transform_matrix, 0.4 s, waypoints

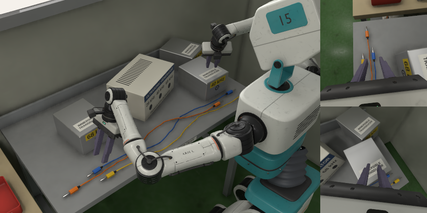R 488 -164 1011, 34 -31 -89, -66 -75 1, 28. L 454 531 922, 0 39 -92, 100 0 0, 44. Base. Camera -346 981 1919, 55 -53 -64, -69 -72 0
right matrix: 0.666 -0.662 0.343 0.488 -0.585 -0.749 -0.311 -0.164 0.463 0.006 -0.886 1.011; gripper: 0.028
left matrix: 0.002 1.000 -0.003 0.454 0.922 -0.001 0.386 0.531 0.386 -0.003 -0.922 0.922; gripper: 0.044
base: 0.000 0.000 0.000

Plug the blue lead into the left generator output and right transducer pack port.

right matrix: 0.302 -0.919 0.252 0.412 -0.834 -0.383 -0.397 -0.161 0.461 -0.091 -0.883 0.991
left matrix: 0.002 1.000 -0.002 0.454 0.922 -0.001 0.386 0.531 0.386 -0.003 -0.922 0.922
base: 0.000 0.000 -0.001
